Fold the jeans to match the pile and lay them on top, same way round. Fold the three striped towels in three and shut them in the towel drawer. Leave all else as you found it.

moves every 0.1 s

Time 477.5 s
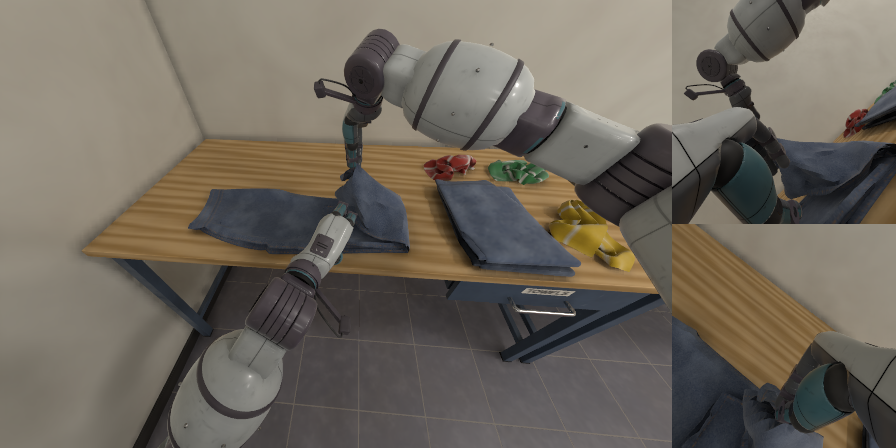C543 R511579395500598482499518598000t519552653i526564654m503561655e607540316 L503598346516565574466574442045t522475653i529410654m506409654e416651229 E505545

hold
hold
hold
hold
hold
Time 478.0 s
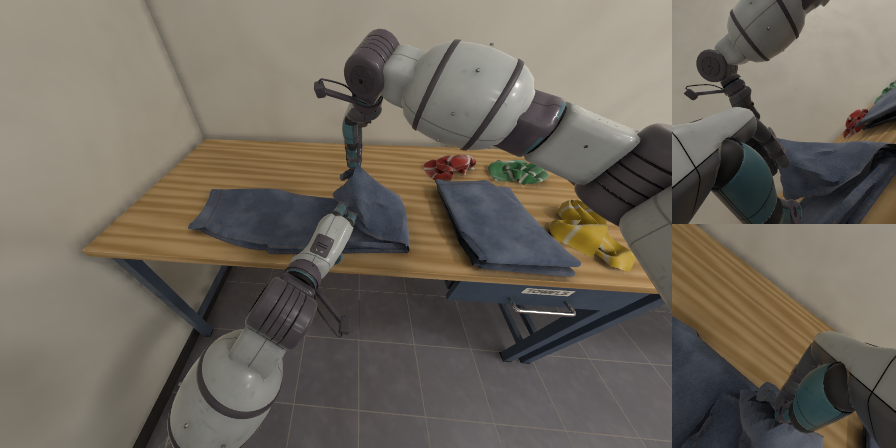C543 R511579395500598482499518598000t519552653i526564654m503561655e607540316 L503598346516565574466574442045t522475653i529410654m506409654e416651229 E505545

hold
hold
hold
hold
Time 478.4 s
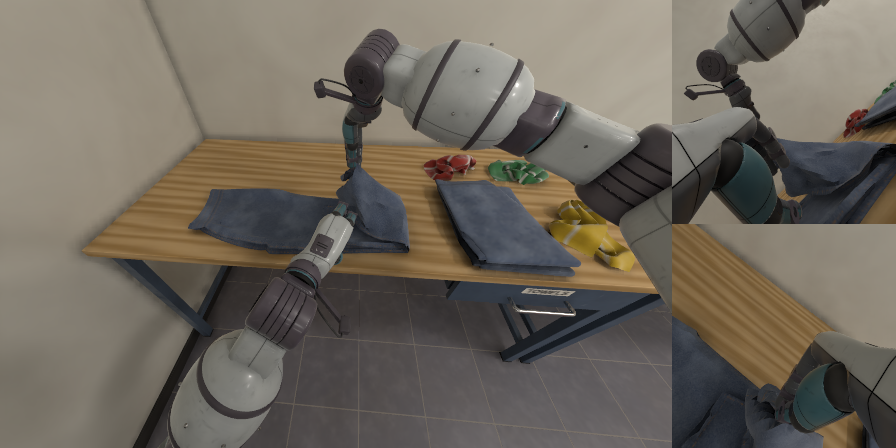C543 R511579395500598482499518598000t519552653i526564654m503561655e607540316 L503598346516565574466574442045t522475653i529410654m506409654e416651229 E505545

hold
hold
R501498497501498500500 L493496500499502501500
R502497494502496500500 L486491502498505502500
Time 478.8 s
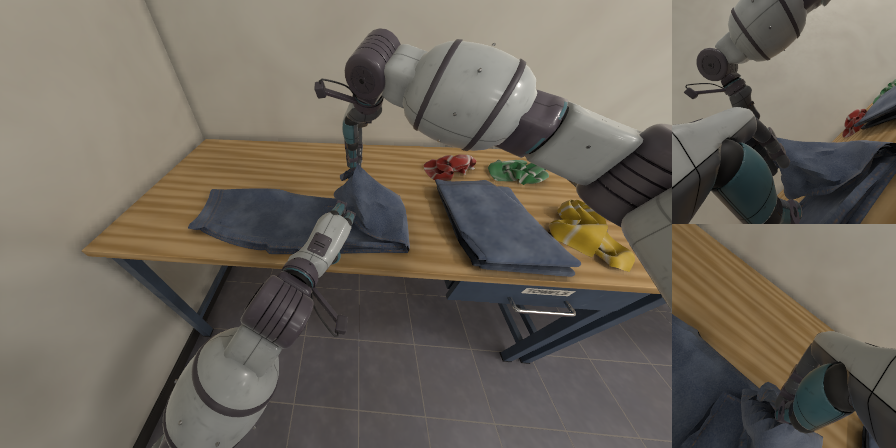C543 R511578394500599483498517599000t519552653i526564654m503561655e607540316 L501597346516566573464573442045t522475653i529410654m506409654e414650230 E505545

R503495491502494500500 L485491503498505502500
R503495490502493500500e514497492 L491496502499503501500
R503496493501495500500
R502498497
